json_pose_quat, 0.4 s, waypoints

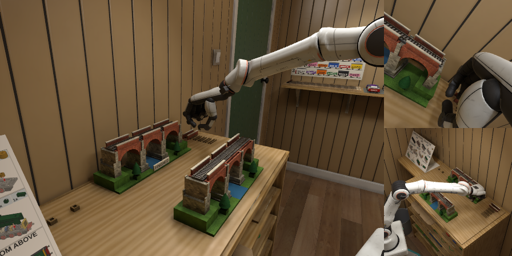R 794 62 102, 14 8 -99, 93 32 16, 0, tips 24 52 155, 26 82 157, 8 61 106, -14 57 94, -30 55 85. Base. Camera 72 667 417, 74 -59 -32, -62 -79 2
{"arm": {"position": [0.794, 0.062, 0.102], "rotation": [0.035, 0.579, 0.811, 0.073], "gripper": 0.000, "thumb": [0.024, 0.052, 0.155], "index": [0.026, 0.082, 0.157], "middle": [0.008, 0.061, 0.106], "ring": [-0.014, 0.057, 0.094], "little": [-0.030, 0.055, 0.085]}, "base": [0.000, 0.000, 0.000]}

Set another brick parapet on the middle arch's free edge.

{"arm": {"position": [0.886, 0.004, 0.077], "rotation": [0.052, 0.576, 0.812, 0.081], "index": [0.026, 0.081, 0.157], "middle": [0.009, 0.062, 0.105], "little": [-0.030, 0.056, 0.085]}}
